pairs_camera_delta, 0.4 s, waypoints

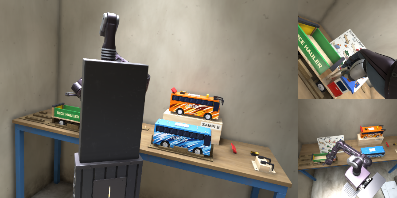R -421 44 1442, -2 87 50, 4 -50 87, 6, tips 13 29 104, 20 47 106, 5 48 105, -8 35 48, -18 34 44. Base. Camera 1358, 11 -97 -20

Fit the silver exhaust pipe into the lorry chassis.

position x=+2 y=+1 z=+7 rotation rx=-1.6 ry=-0.3 rz=+0.4 grip=-6 thumb thumb_x=+1 thumb_y=+8 thumb_z=-2 index index_x=-1 index_y=-4 index_z=-1 middle middle_x=+0 middle_y=-4 middle_z=-1 ring ring_x=+0 ring_y=+0 ring_z=+0 little little_x=+0 little_y=+0 little_z=+0 | base forward=+0 left=+0 turn_left=+0.0
